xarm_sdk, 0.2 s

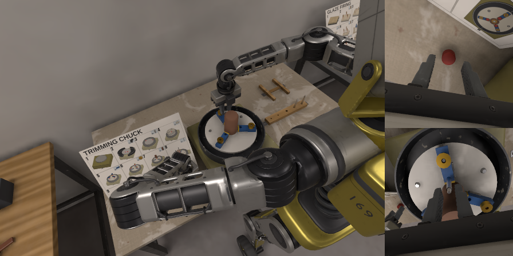R 443 87 232, 0 0 -100, 1 -100 0, 22. L 299 356 45, 0 0 -100, 27 -96 0, 46. Base. Camera -45 385 895, 57 -16 -80, -42 -90 -12
right.set_servo_cartesian([442.7, 87.1, 231.7, 179.8, -0.1, 0.4])
right.set_gripper_position(166)
left.set_servo_cartesian([298.6, 355.8, 45.0, 179.9, -0.2, 15.4])
left.set_gripper_position(353)
base.move(0.0, 0.0, 0.0)

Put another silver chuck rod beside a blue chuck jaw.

right.set_servo_cartesian([446.1, 78.5, 268.9, 179.8, -0.1, 0.9])
left.set_servo_cartesian([298.4, 355.8, 45.0, 179.9, -0.2, 15.4])
base.move(0.2, 0.0, 0.0)
